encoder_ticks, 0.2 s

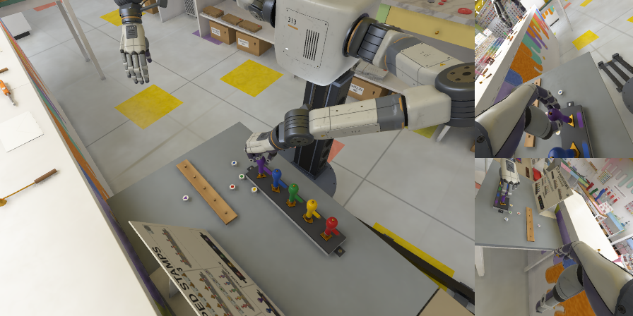R joints -39 117 42 97 129 -55 -32, 539 -319 1113, 0 0 -100, 65 76 0, 96, tips 15 -12 123, 21 106 124, 4 106 125, -13 107 122, -28 104 102. L joints 113 51 -127 114 116 -34 -32, 472 136 961, 0 0 -100, -25 97 0, 19, tips 16 -30 124, 24 -63 125, 6 -66 125, -10 -42 56, -22 -42 51. Torso joints 695. Base. Camera 885 500 1638, -42 -48 -77, -71 70 -5
1609,3377,2523,3154,3516,1426,1685,96,15,-12,123,21,106,124,4,106,125,-13,107,122,-28,104,102,3339,2628,607,3346,3370,1659,1689,19,16,-30,124,24,-63,125,6,-66,125,-10,-42,56,-22,-42,51,695,0,0,2048

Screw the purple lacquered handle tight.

1608,3378,2523,3153,3517,1426,1684,96,15,-12,123,21,106,124,4,106,125,-13,107,122,-28,104,102,3231,2612,734,3246,3504,1479,1373,5,16,-45,120,23,-56,123,6,-58,122,-10,-42,56,-22,-42,51,695,0,0,2048
